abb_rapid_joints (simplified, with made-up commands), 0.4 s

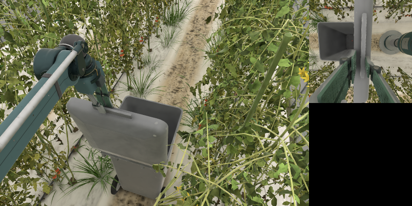R joints -9 -12 95 -7 85 100, 574 51 1397, 11 -11 -99, -99 0 -11, 26. Torso joints 215. Camera 44 -341 2098, 65 20 -74, 31 -95 1
MoveAbsJ [-9.4,-12.4,94.8,-7.3,84.9,99.9], v10, fine, tool0;
g_MoveTo 25.9;
Set_torso [215.2];

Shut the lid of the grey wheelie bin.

MoveAbsJ [-9.8,-0.1,96.0,-10.7,91.2,98.9], v300, fine, tool0;
g_MoveTo 28.9;
